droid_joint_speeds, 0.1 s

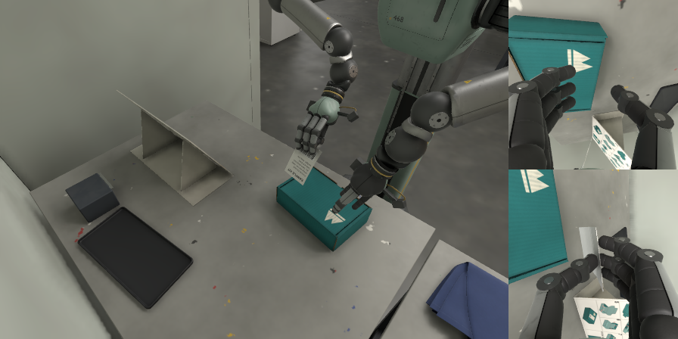R joints 90 16 -101 105 -55 -48 159, 613 68 1041, 71 26 -65, 67 3 74, 0, tips 0 -2 142, 23 15 147, 0 11 145, -23 16 147. L joints 103 43 -124 91 -45 10 -36, 633 233 971, 22 -27 -94, 98 10 20, 45, tips 0 32 145, 23 -30 147, 0 -30 146, -23 -31 147. Torso joints 815. Base. Camera 1092 488 1583, -40 -58 -71, -81 59 -3

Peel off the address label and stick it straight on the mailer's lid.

[0.00, 0.00, 0.00, 0.01, -0.01, -0.01, 0.01, 1.00, 0.000, 0.000, 0.000, 0.000, 0.000, 0.000, 0.000, 0.000, 0.000, 0.000, 0.000, 0.000, 0.01, 0.01, 0.00, 0.02, 0.00, -0.01, 0.00, 0.65, 0.000, 0.000, 0.000, 0.000, 0.000, 0.000, 0.000, 0.000, 0.000, 0.000, 0.000, 0.000, 0.000, 0.005, -0.003, 0.00]
